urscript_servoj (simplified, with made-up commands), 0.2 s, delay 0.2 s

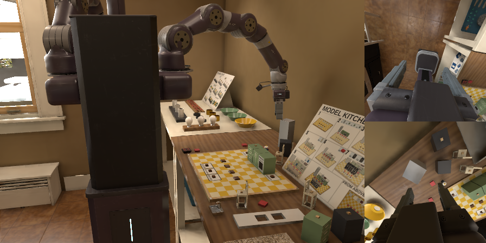R joints 73 61 25 50 -5 40 45, 200 -698 170, -3 -7 -100, -91 42 0, 64. L joints -13 36 19 97 0 28 13, 452 98 256, 0 0 -100, 0 -100 0, 94. Torso joints 910. Base. Camera -904 -56 493, 95 -15 -28, -16 -99 -2
right: servoj([1.2817, 1.0694, 0.4310, 0.8777, -0.0814, 0.7033, 0.7787])
right: rq_move(81)
left: servoj([-0.2231, 0.6301, 0.3390, 1.6883, 0.0003, 0.4846, 0.2228])
left: rq_move(0)
set_torso([0.910])
set_base([0.000, 0.000, 0.0000])

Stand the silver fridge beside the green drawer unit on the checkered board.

right: servoj([1.3129, 1.1592, 0.3561, 0.7852, -0.0201, 0.7106, 0.1431])
set_base([0.000, 0.000, 0.0001])
